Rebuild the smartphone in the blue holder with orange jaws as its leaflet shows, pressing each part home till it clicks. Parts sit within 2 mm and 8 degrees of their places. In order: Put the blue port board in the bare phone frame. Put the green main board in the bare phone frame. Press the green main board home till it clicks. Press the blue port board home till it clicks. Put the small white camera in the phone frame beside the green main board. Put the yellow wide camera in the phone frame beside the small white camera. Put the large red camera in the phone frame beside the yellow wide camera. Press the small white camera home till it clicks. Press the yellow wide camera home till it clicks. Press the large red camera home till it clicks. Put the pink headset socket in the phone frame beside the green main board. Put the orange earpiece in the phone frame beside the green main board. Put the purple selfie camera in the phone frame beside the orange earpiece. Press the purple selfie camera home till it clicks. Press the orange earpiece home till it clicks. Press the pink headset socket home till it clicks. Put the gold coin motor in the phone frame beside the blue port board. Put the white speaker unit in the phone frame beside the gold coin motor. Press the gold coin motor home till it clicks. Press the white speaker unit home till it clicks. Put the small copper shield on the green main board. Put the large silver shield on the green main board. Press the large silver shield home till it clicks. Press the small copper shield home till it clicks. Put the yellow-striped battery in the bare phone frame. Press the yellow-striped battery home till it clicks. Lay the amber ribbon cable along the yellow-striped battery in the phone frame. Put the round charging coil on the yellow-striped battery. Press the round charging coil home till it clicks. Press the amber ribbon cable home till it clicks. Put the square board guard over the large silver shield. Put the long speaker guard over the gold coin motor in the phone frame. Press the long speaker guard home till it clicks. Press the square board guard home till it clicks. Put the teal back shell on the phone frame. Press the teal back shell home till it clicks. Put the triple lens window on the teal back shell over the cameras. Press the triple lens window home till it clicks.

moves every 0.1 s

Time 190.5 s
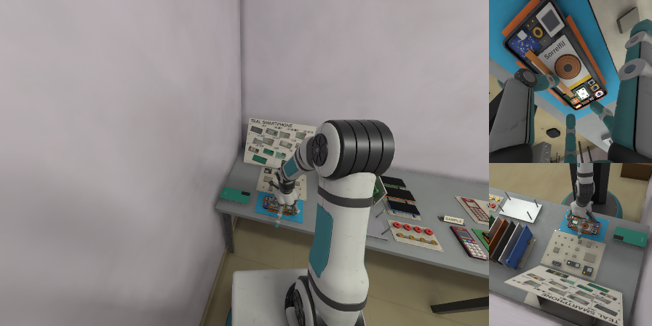C543 R554687364515599497596484475070t500459645i613463629m526536646r474536646l389464631e545543305

R502518498t500497502
R504519498
Rt500492505
R506511497t500489506
R506504497t500488507
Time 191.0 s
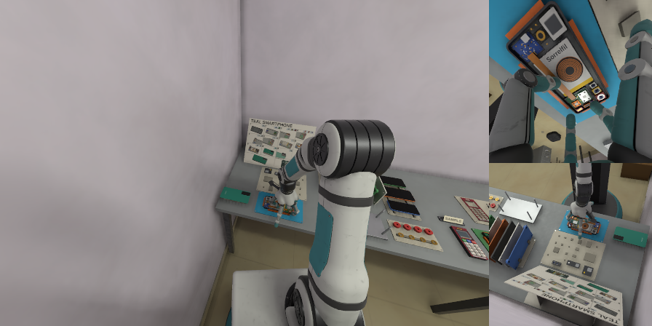C543 R554687364513599498596487475069t500461644i613463629m526536646r474536646l389464631e546543305

R505498498t500488506
R503494498t500496500m499498498r501498498
R501491499t500503495m497495494r503495494
R500488499t500506493
R501490499t500504496m498497495r502497495
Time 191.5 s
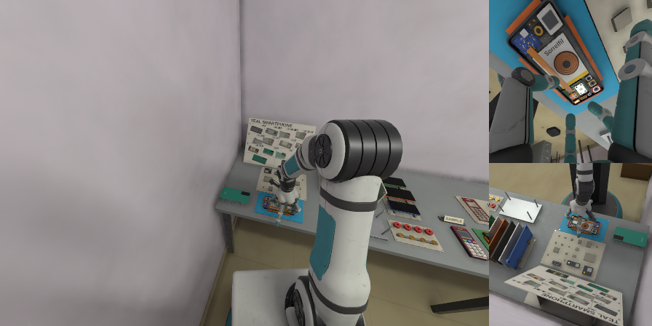C543 R555683363516599496595483475062t500460642i613463629m523531641r477531641l389464631e545542301

R501494499t500502499m499499499r501499499l499499499
Rt500502499i498500501m499499499r501498499l501500500
Rt500502498i500500499m500500499r500500499l498499498
Ri501500499m500500499r500500499l498500498
Rr499501500
hold
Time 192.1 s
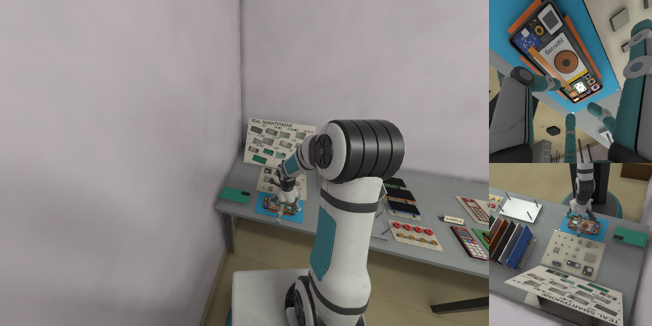C543 R555682363517598496595483475059t500463639i613463629m522530639r478530639l387464629e545541301

hold
hold
R502500499
hold
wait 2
R499499505500496500500t500503496m498497496r502497496
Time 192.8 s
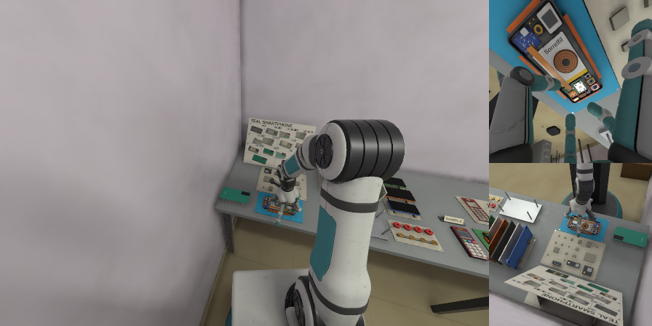C543 R555682363517598496595483476059t500463639i613463629m522530639r478531639l387464629e545541301

R498500513499491500500t500504498i499500501m499499500r501498500l501500501
R495501523498485501500t500502500i496501503m499499500r501499500l504501503
R493502533498479501500t500501498i499500500m499499497r501498497l500499500
R491502543498473502500t500501500i499500500m499499499r501499499l500499500
R490503550497469502500t500499500i499500501r501499499l502501502
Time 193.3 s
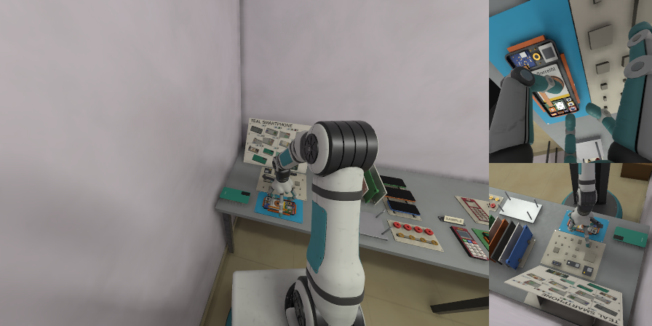C543 R551683380516599498598484513052t500466636i611464630m520528636r480528636l388463629e544546309

R489503556497465503500t500500498i502499499m500499498r501500498l500501500
R488503559497463504500t500500499i501500500m499499499r501499499l500501500
R487503560498462505500t500500499i502500499m500500499r500500499l498499498
R488503560498462505500t500501500m500499500r500499500
R489503558498464505500t500501499m500500499r500500499
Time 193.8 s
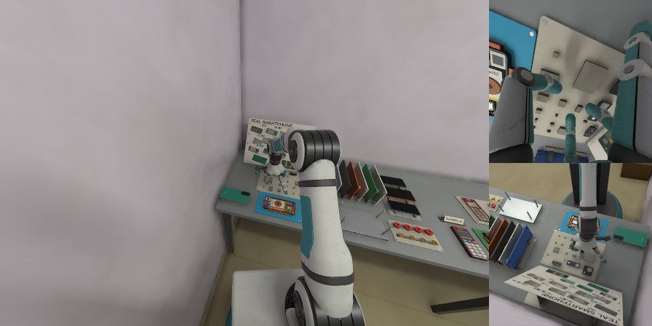C543 R544685412509600501568494573051t500466635i612464630m520527635r480527635l388463630e543562326

R490502554498466505500
R491502547499470505500
R492501540500475505500
R495501529500482504500
R497502519500488502500
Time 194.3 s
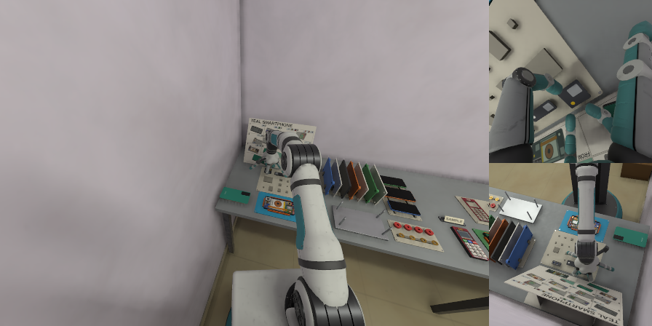C543 R540687433501600500530500595050t500467634i612464630m520527634r481527634l388463629e543582339

R499503509501494501500
R499502503
R501500500
R501500499
hold
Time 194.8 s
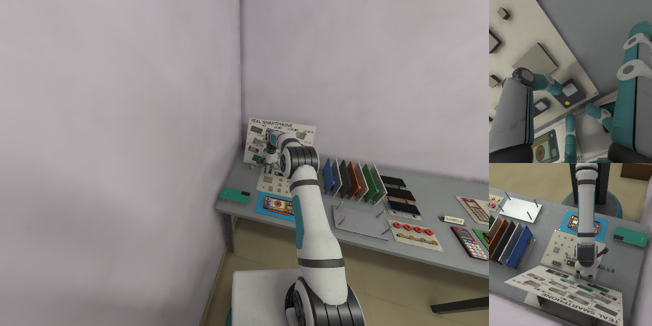C543 R540688435500600500527500596050t500467634i612464630m520527634r481527634l388463629e543585341

hold
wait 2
R500503499
R500507498500499500500
R501508498
R501505499
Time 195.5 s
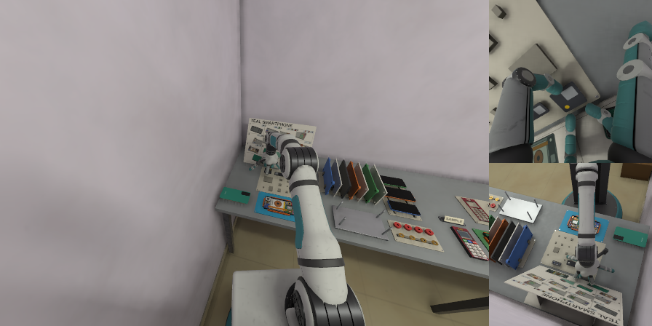C543 R539691435500600500526500597050t500467634i612464630m520527634r481527634l388463629e543586341

R501503499
R501502499
hold
hold
Rt500501498m499499498r501499498
Rt500504498m497496498r503496498
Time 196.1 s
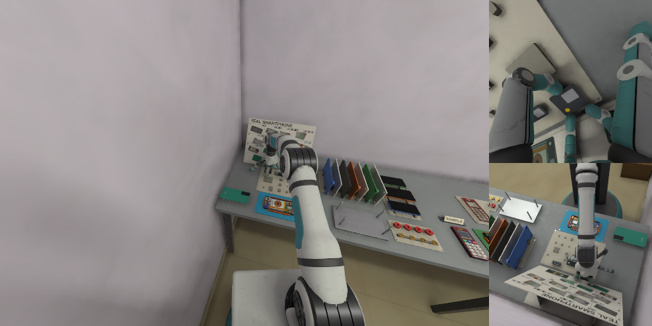C543 R540692435500600500526500597049t500468633i612464630m519526633r481526633l388463629e543587341

Rm497496499
Rt500501501m497496500r502496500
Ri500500499m500499499r500499499l501501501
Ri499500501l503501503
Ri499500501l505502504
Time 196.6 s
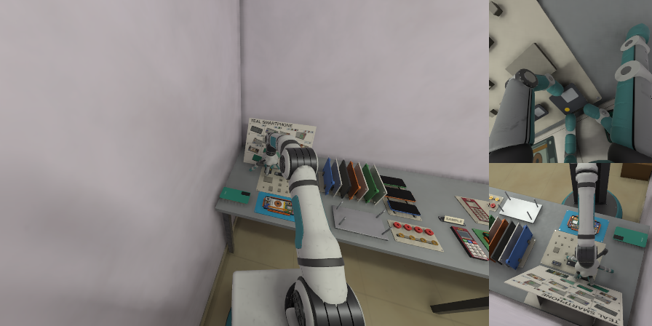C543 R540692435500600500526500597045t500469634i610465632m517525632r482524632l389464631e543587341

R500498499i499500500l505501504
R500496499
R501494499t500500499i499500500l502501502
R501493499t500501498i497501502
R501494499
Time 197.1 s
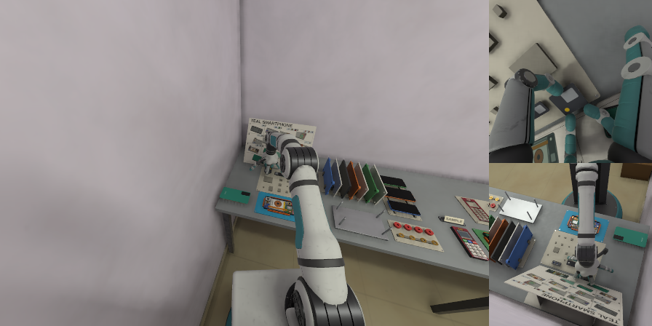C543 R539690435500600501526499597045t500469633i607465634m518524632r482524632l394466635e543586341

R501495499i498501502r500500501
hold
hold
Rr500499500
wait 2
R501497498
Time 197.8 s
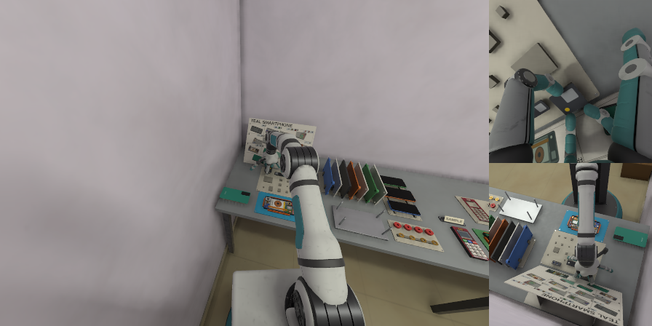C543 R540689435500600500526500597045t500469633i606466635m518524632r483525633l394466635e543586341

R502496495
R504495487
R507497477
R510497466
R513498458
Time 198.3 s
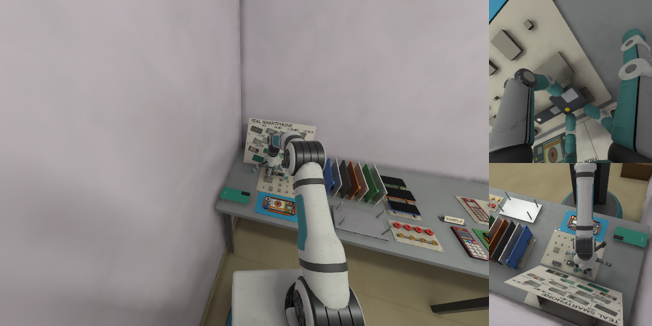C543 R542688426500600501526499597045t500469633i606466635m518524632r483525633l394466635e544576336

R515498451
R517499445
R518499441
R519499439
R519499440
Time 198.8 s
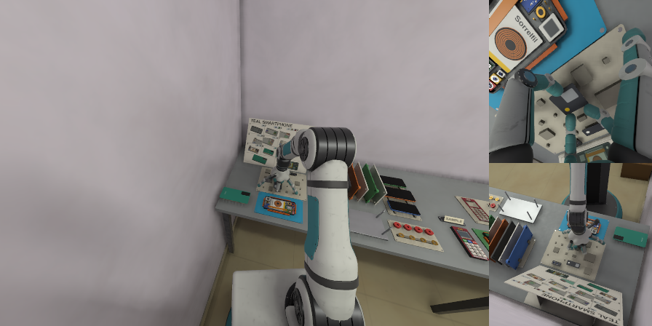C543 R551687397500600501526499597045t500469633i606466635m518524632r483525633l394466635e548556321

R518500442
R516500446499501500500
R515499451
R513499459
R510500467
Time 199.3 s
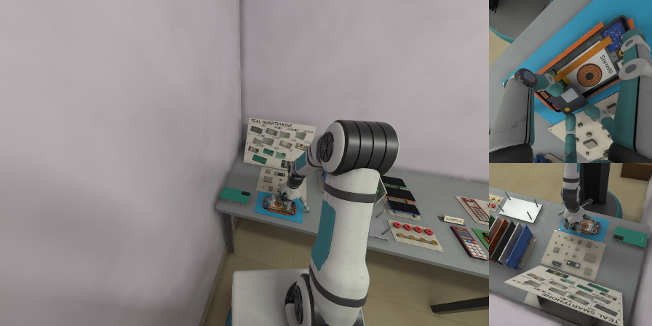C543 R558687372500600501526499596045t500469633i606466635m518524632r483525633l394466635e551545307

R506501479
R503503489
R502504496
R501506498
R500505499
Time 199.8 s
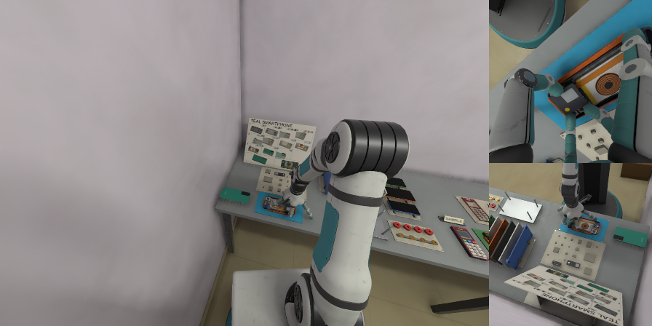C543 R560690365500600500526500596045t500469633i606466635m518524632r483525633l394466635e552544305

R500503500
hold
R501500499
hold
hold
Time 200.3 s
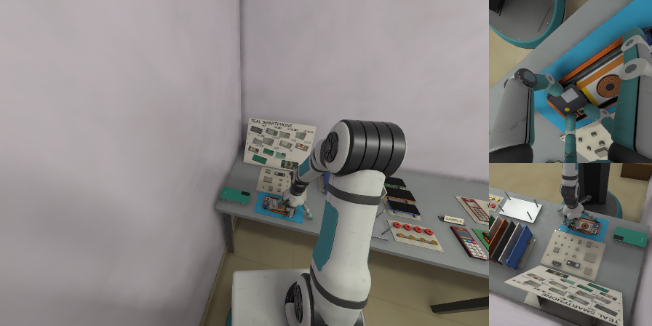C543 R560691365500600500526500596045t500469633i606466635m518524632r483525633l394466635e552545306

hold
R500498499t500501500
Rt500500501m500501500r500501500
R501498499t500499501m501501500r499501500
R501497500t500498501m501501501
R500495501t500500499i507498494m499499501r501498500l493497494
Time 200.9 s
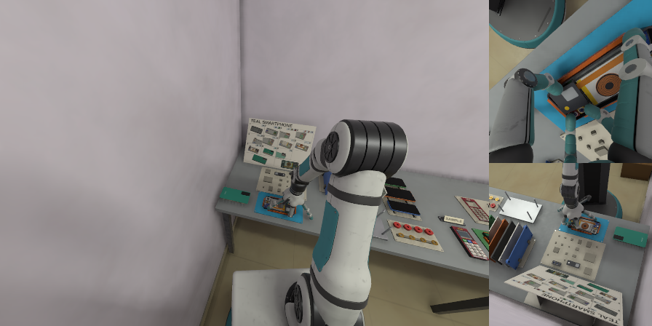C543 R560690365500600500527500596047t500467634i606466635m518525633r482525633l394466635e552544306

R500494505t500505499m497496501r503495500
R500494512m497496500
R499496525499500501500i502499498m497495500r503496500
R499498536t500503500m497496500r503497500l499500499
R498500547499500500500t500505500m498497500
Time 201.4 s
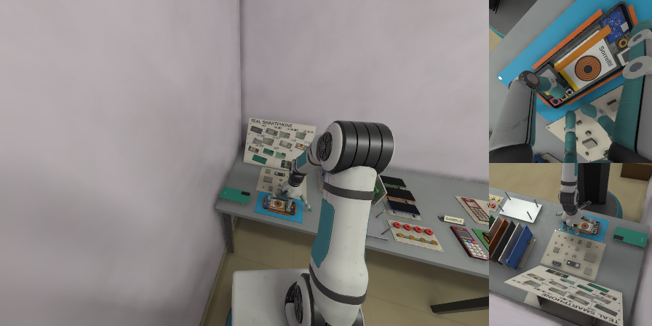C543 R560688375499600499527501596035t500473633i613464629m515520633r486520633l388463629e552547310

R498500554499500500500t500503499i498500502m499499499r501499499l501501501
R498499559499500500500t500501500i501500500m499499500r500499500l499500499
R498499560499500501500m499499499r500499499
R497499560t500501499i498501502m499498499r501499499l499500499
R497499557499499500500t500501500i500499500m500499500r500499500l497499497
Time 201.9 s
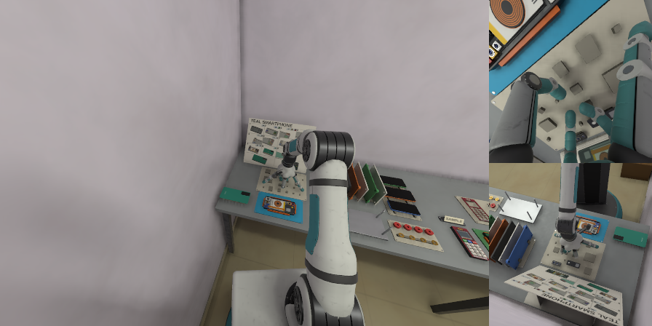C543 R558688409499600496526504596029t500476632i611464631m513518632r487518632l390465632e552563327

R498499551t500501500i502499498m501500500
R499499543500500500500r500500501
R500498530t500501500i501500499m500501500
R500499518l497499497
R500499509
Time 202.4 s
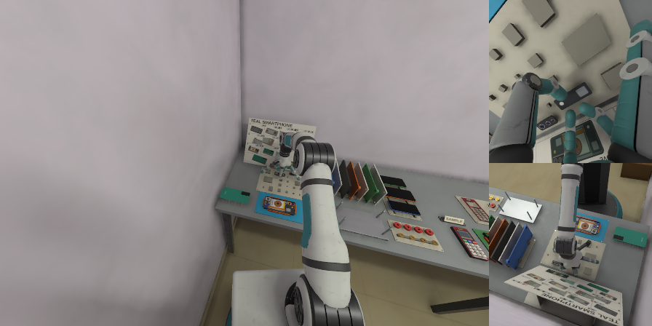C543 R558688426499600495526505596029t500478632i612463630m513518632r487518633l389464631e551580338

R500499504
hold
hold
hold
R500503499500500501500
R500507499
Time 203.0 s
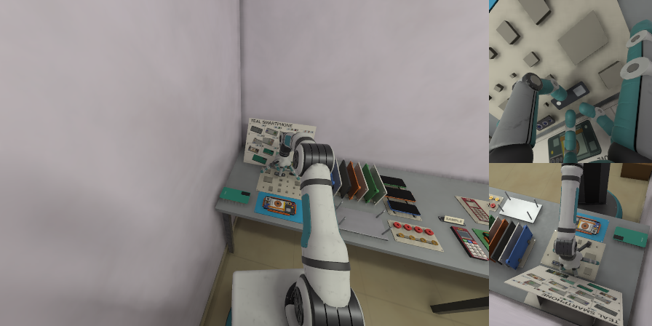C543 R557689427498600495526505596029t500478632i612463630m513518632r487518633l388464630e552581339

R501508499
R501506499
R501503499
R501501499
hold
R500500499t500503500m498497500r502497499l499499499
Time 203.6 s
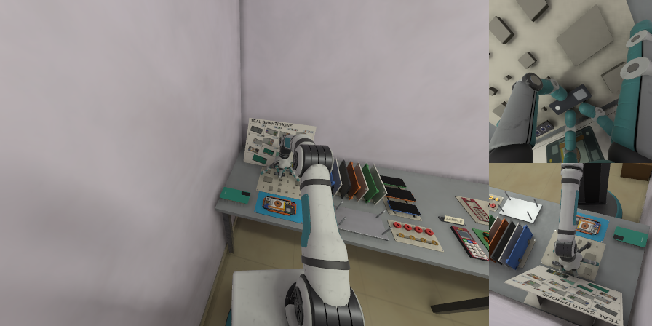C543 R558692427498600495526505596029t500478632i612463630m513518632r487518633l388464630e552583339

Rt500505500m497496500r503496499
Rr503496500
Rt500500499m500499500r500499500
Rt500501498i498501502m500499499r500499499l501501501
Ri496501503l502501502
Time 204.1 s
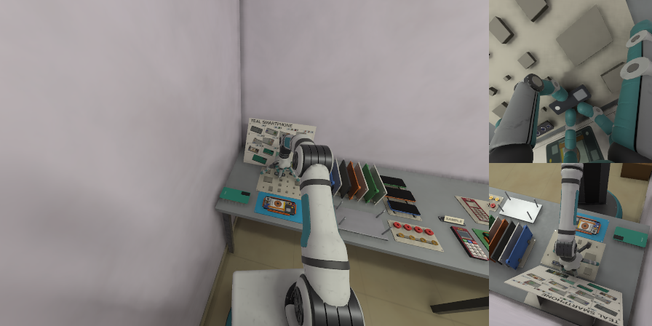C543 R557692427498600495526505596024t500479633i612464630m511516633r489516633l388463630e552583339

R501498499i496501504l503501502
R501496499i496501503m501500500l503501502
R501494499i497501503l503501502
R500492499i498501502l503501503
R500493499
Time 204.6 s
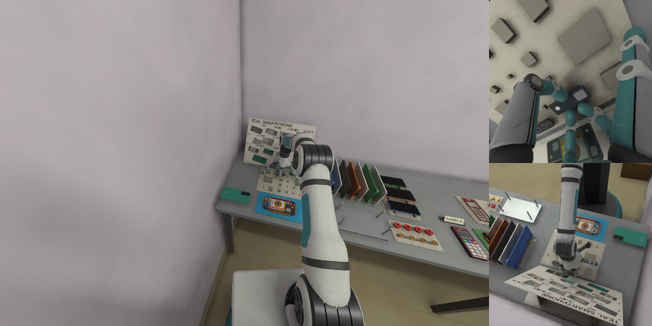C543 R557690427498600495526505596024t500480632i607465634m512516632r489516632l392465633e552582339

R500495499i501500499r499499500
hold
R501498499l499500499
hold
hold
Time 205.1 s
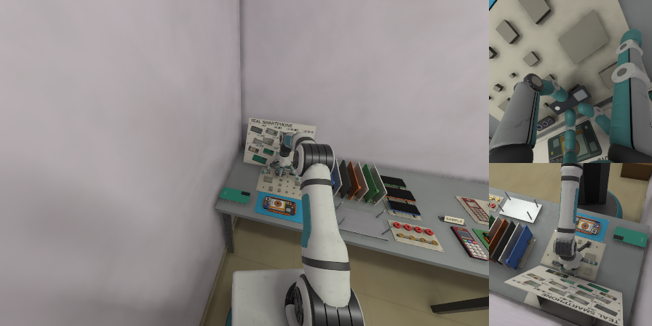C543 R557689427498600495526505596024t500480632i605466636m512516632r488516632l394465635e552581339

Rl501500501
R500498498500501500500
R499497496500503500500
R495496488500509500500l498499498
R490496477500518499500
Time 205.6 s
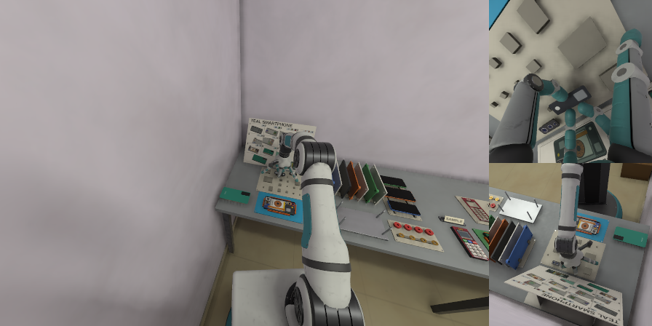C543 R557688425498600495532506595024t500480632i605466636m512516632r488516632l394465635e551579337

R484497465500529499500
R479498455500537499500l501500500
R477498447501543499500
R475499443501547499500t500501500l503501502
R474499442500548500500
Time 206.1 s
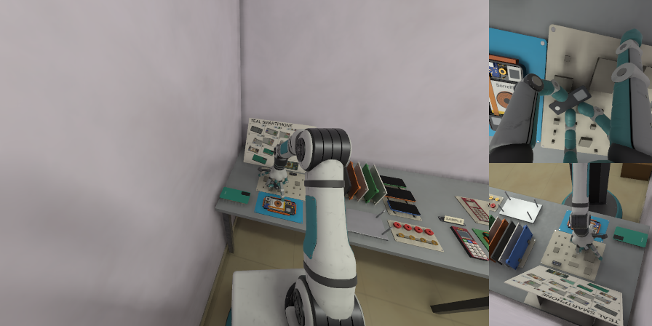C543 R545688401498600498585503552024t500479632i605466636m512516632r488516632l394465634e546559324

R475499443500547500500
R477499448500543500500
R480500455500537500500
R486501466500528500500
R492502479500517500500
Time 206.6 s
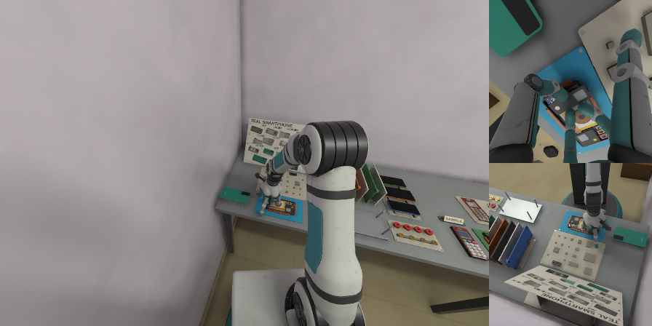C543 R533688376498600502598502480024t500480633i605466636m512516632r488516632l395465635e541547311

R497503489499508500500
R499504496499503500500
R500505499
R501504500
R501503499
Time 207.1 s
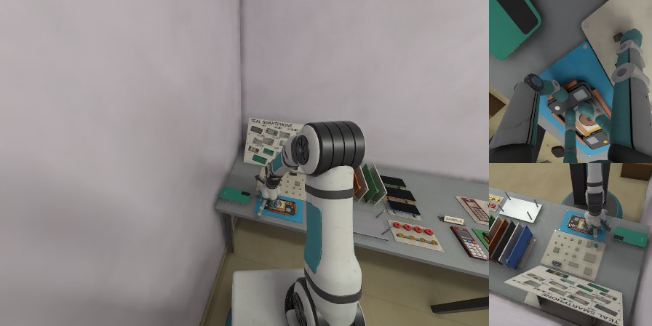C543 R532691374498600501597502475024t500480633i605466636m512516632r488516632l395465635e540548311

hold
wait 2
Ri502499499
Rt500501500i501500500r501500500
Rt500499500m500501500r500501500
Rm501501500r499501500
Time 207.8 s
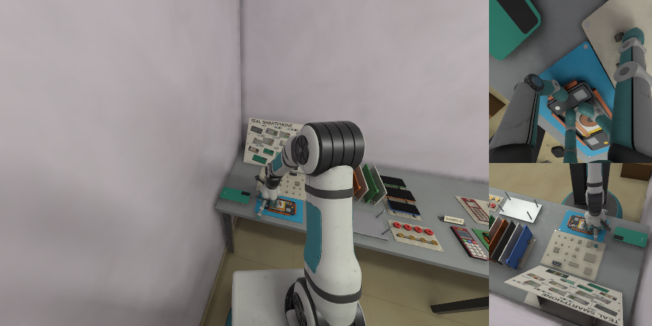C543 R532691374498600501597502476024t500480633i606466635m512516633r489516633l395465635e540548311

Rt500498500i499500501m501502500r498501500
Rt500498500r498502500
Rm501501500r499501500
hold
R501497499
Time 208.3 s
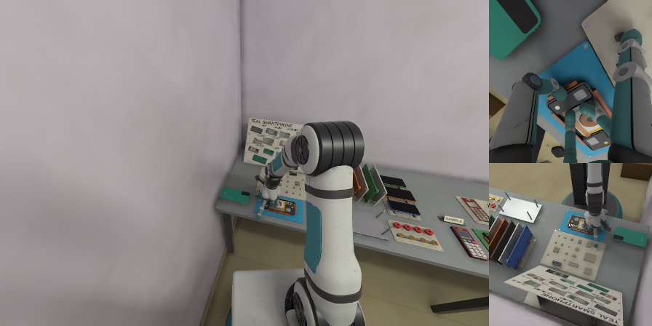C543 R532691374498600501597502476029t500477632i605466636m513518633r487518633l395465635e540548311

R501492499
R501487499i503499497r500501500l497499498
R502484499i505498495l495499496
R504485499500500498500t500497500i506498494m502503500r498503500l494498496
R508489498499500496500t500493500i505498495m504506500r496506500l496499496
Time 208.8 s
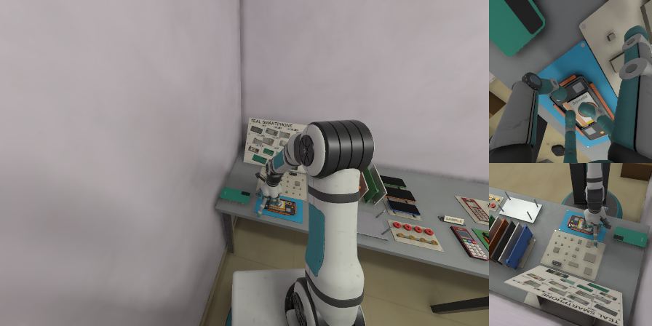C543 R533686374498600501597502476029t500477633i608465633m513518633r487518633l391465633e541545307

R511493497499500494500t500491501i504499497m506508501r494508501l497499497
R514497496498500492500t500489505m507509505r493509505
R514499496498500492500t500490508m507509509r493509509
R514499496498500492500t500490511m507509512r493510512
R512499496498500493500t500493509m505507509r495507509l499500500
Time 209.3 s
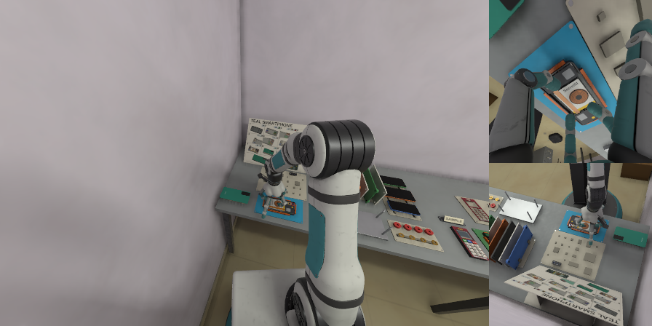C543 R540683372512599497596488476063t500461641i613463629m523532642r476532642l388463629e540545307

R509499497499500495500
R506500498
R503499498500500499500
Rt500499500
hold
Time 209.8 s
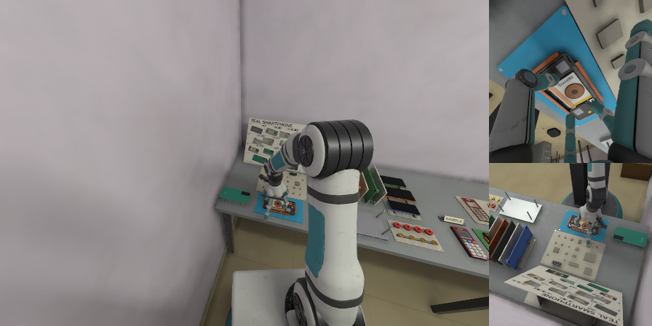C543 R543683372517598496595483476072t500456647i613464629m526536646r474536646l387463629e540545307

hold
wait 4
R501500499500499500500
hold
R500500499
R500502500
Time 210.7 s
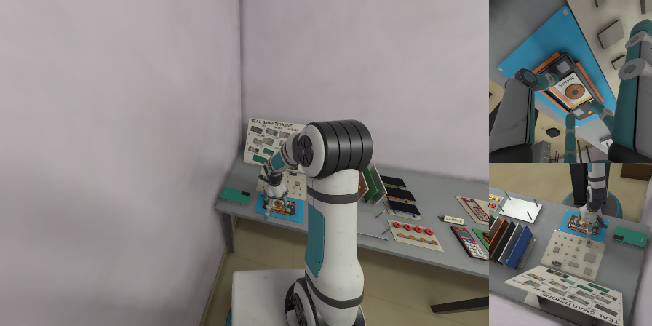C543 R542684372517598496596483477072t500456647i613464629m526536646r474536646l387463629e540545307

R501505500
R501509499
R501511499
R502515498t500498501
R503518498t500496502
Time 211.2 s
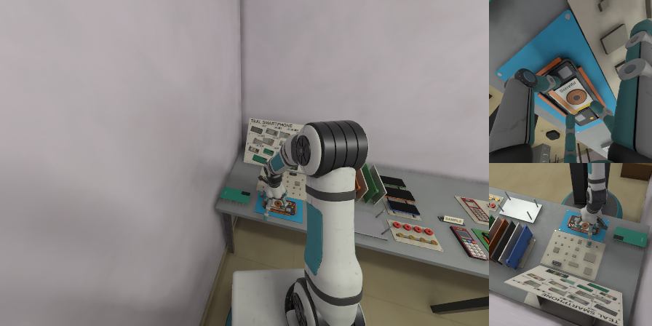C543 R542686373515599498596485477069t500461644i613464629m526536646r474536646l387463629e540546310

R504519498
Rt500491505
R506510497t500489506
R506501497t500487507
R505495497t500487506
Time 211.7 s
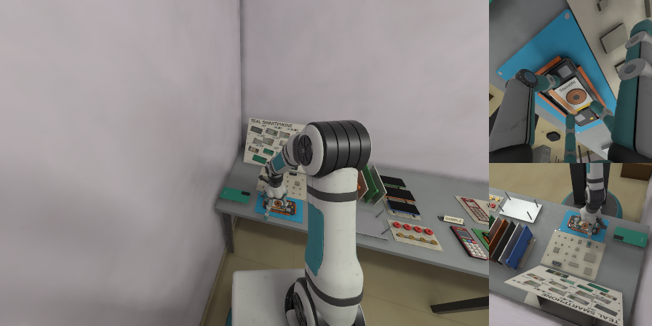C543 R542686372514599497596486477071t500458646i613464629m526536646r474536646l387463629e540546309

R506491497499501496500t500488504
R521492489499506497500
R539495481499511498500t500499500
R547498476500512499500t500506498
R545499478500512499500t500507497
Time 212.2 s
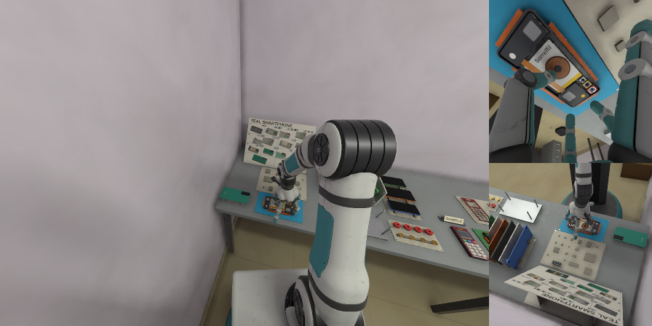C543 R558683364516599494591483463075t500452648i613464629m526536646r474536646l387463629e546543304

R537499482500510499500t500505498
R529499486500508499500
R520499490500505500500
R512500493500503500500
R506503496
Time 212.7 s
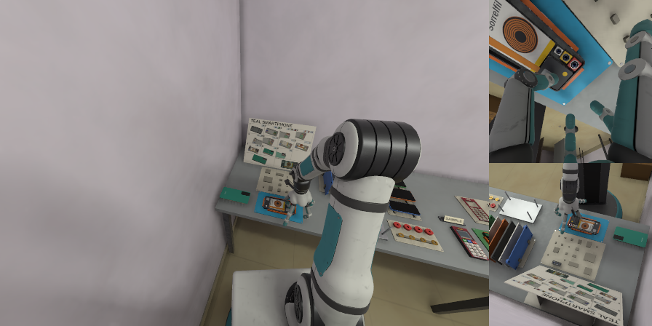C543 R569684359515599492587483453073t500456647i613464629m526536646r474536646l387463629e551542301

R502506498
R501509499
R500511500
R501515499
R502518498
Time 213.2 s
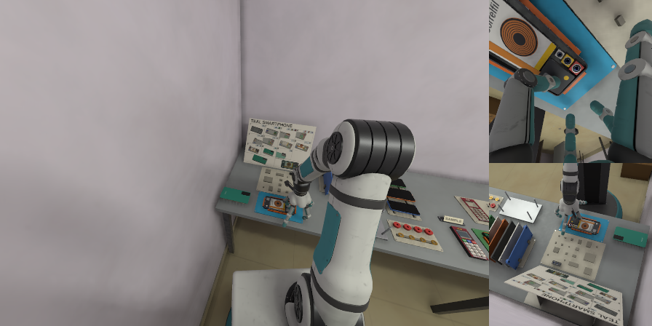C543 R569687360513599494587486453069t500461643i613464629m526536646r474536646l387463629e552543304

R503518498t500494503
R504517497t500492505
R505511497t500489506
R505503496t500488507
R504497497t500487507
